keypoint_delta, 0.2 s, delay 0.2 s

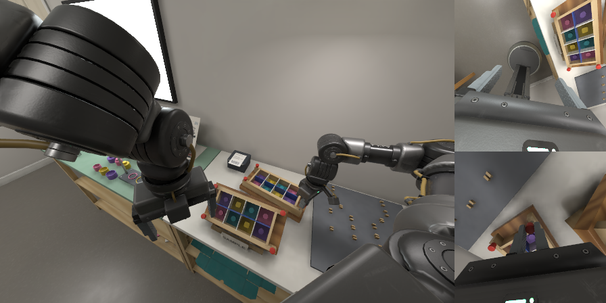R 329 569 380, 1 100 -1, -85 0 -53, 18. L -90 307 164, 0 100 0, 91 0 40, 110. Base. Camera 1546, 0 60 80, 100 0 0

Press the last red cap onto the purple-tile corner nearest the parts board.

R494510503485500492515500511 L501500499 B500500500
